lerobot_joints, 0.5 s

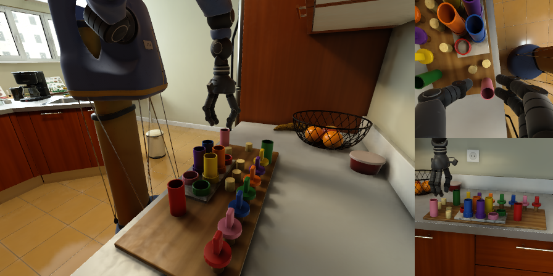R joints -47 136 24 132 -48 2 11, 556 -344 146, 1 -2 -100, -87 49 -1, 47, tips 0 -35 177, 15 34 178, -15 34 178. Torso joints 845. Base. Camera 617 -1074 365, -15 92 -37, 99 15 -2
{"j1.pos": -46.7, "j2.pos": 136.5, "j3.pos": 24.0, "j4.pos": 132.1, "j5.pos": -47.6, "j6.pos": 2.1, "j7.pos": 11.3, "grip.pos": 31, "thumb_x.pos": 0.0, "thumb_y.pos": -35.2, "thumb_z.pos": 176.9, "index_x.pos": 15.2, "index_y.pos": 34.1, "index_z.pos": 177.8, "middle_x.pos": -15.2, "middle_y.pos": 34.0, "middle_z.pos": 177.9, "t1.pos": 844.7, "forward.pos": 0.0, "left.pos": 0.0, "turn_left.pos": 0.0}

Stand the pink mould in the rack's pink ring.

{"j1.pos": -51.9, "j2.pos": 140.4, "j3.pos": 28.9, "j4.pos": 131.0, "j5.pos": -46.8, "j6.pos": 0.9, "j7.pos": 26.1, "grip.pos": 31, "thumb_x.pos": 0.0, "thumb_y.pos": -35.1, "thumb_z.pos": 176.9, "index_x.pos": 15.2, "index_y.pos": 34.2, "index_z.pos": 177.8, "middle_x.pos": -15.2, "middle_y.pos": 34.1, "middle_z.pos": 177.8, "t1.pos": 844.2, "forward.pos": 0.0, "left.pos": 0.0, "turn_left.pos": 0.0}
